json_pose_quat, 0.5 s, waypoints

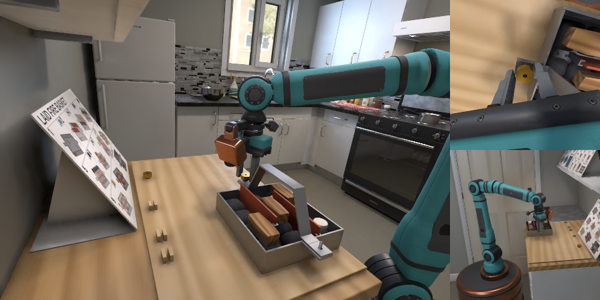R 516 -154 83, 0 0 -100, -62 78 0, 34. Camera 716 420 355, -22 -92 -32, -98 20 7
{"arm": {"position": [0.516, -0.154, 0.083], "rotation": [0.001, 0.329, -0.944, 0.002], "gripper": 0.034}}

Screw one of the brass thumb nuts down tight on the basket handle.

{"arm": {"rotation": [0.001, -0.021, -1.000, 0.001], "gripper": 0.012}}
